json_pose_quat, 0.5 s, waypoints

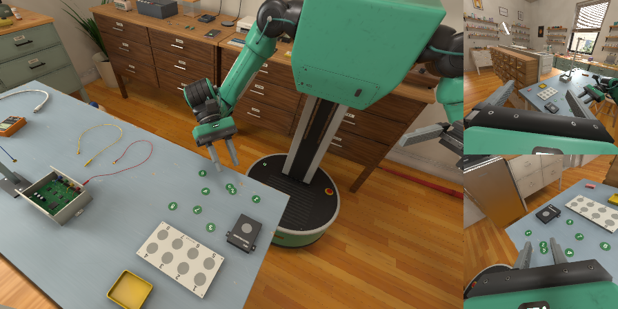R 521 -173 80, 44 68 -59, 84 -54 0, 39. L 526 188 304, 71 -70 -7, -71 -70 -9, 110. Camera 871 4 537, -62 -30 -73, -48 88 5
{"right": {"position": [0.521, -0.173, 0.080], "rotation": [0.218, -0.780, -0.429, -0.400], "gripper": 0.039}, "left": {"position": [0.526, 0.188, 0.304], "rotation": [0.229, 0.663, -0.310, 0.642], "gripper": 0.110}}

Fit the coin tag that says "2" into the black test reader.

{"right": {"position": [0.524, -0.164, 0.065], "rotation": [0.218, -0.781, -0.429, -0.399]}}
